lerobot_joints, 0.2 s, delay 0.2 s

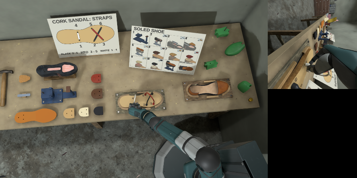R joints 66 18 124 -17 -59, 269 -525 62, -28 -65 -71, 92 -39 0, 0, tips 15 38 124, 16 57 125, 7 44 67. Torso joints 481. Base. Camera 394 -233 1482, -10 -26 -96, -93 35 0
{"j1.pos": 66.1, "j2.pos": 18.0, "j3.pos": 123.6, "j4.pos": -16.8, "j5.pos": -59.0, "grip.pos": 0, "thumb_x.pos": 14.8, "thumb_y.pos": 37.7, "thumb_z.pos": 124.0, "index_x.pos": 15.9, "index_y.pos": 57.4, "index_z.pos": 125.2, "middle_x.pos": 6.6, "middle_y.pos": 43.8, "middle_z.pos": 67.5, "t1.pos": 481.0, "forward.pos": 0.0, "left.pos": 0.0, "turn_left.pos": 0.0}

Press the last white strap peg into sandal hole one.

{"j1.pos": 66.1, "j2.pos": 18.1, "j3.pos": 123.5, "j4.pos": -16.9, "j5.pos": -59.0, "grip.pos": 9, "thumb_x.pos": 14.8, "thumb_y.pos": 30.9, "thumb_z.pos": 124.0, "index_x.pos": 14.9, "index_y.pos": 62.9, "index_z.pos": 125.2, "middle_x.pos": 6.6, "middle_y.pos": 44.8, "middle_z.pos": 71.4, "t1.pos": 481.0, "forward.pos": 0.0, "left.pos": 0.0, "turn_left.pos": 0.0}
